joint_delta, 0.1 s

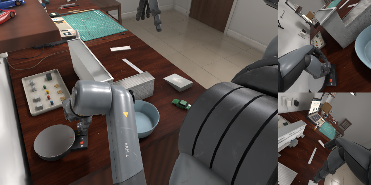R joints 75 46 -50 92 -125 87 -125, 606 -32 263, 0 0 -100, 100 0 0, 96, tips 17 -13 122, 29 106 124, 6 107 125, -18 107 121. L joints -14 24 -8 133 3 -80 19, 454 308 58, 2 13 -99, -100 -6 -3, 6, tips 18 -31 123, 25 -63 124, 6 -45 64, -14 -43 57. Torso joints 587. Camera 24 370 540, 64 -40 -66, -52 -85 2

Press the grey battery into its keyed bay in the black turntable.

L490508506503521516479494t505480493i498521492m500500500r500500500
